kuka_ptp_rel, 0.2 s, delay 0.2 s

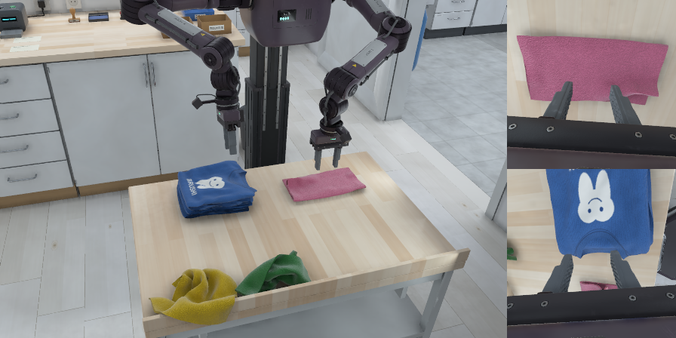R joints 99 75 -118 120 -61 -18 43, 431 -316 973, 26 -1 -97, -97 4 -26, 50. L joints 73 6 -97 68 -75 -13 -31, 484 -16 888, 1 0 -100, -5 -100 0, 50. Torso joints 833. Base. Camera 1580 -641 1713, -78 27 -56, 32 95 2

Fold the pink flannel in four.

L: PTP_REL {A1 -0.75, A2 -0.34, A3 -0.52, A4 -0.98, A5 0.93, A6 -0.26, A7 -0.40}
L: GRIP(44.7)
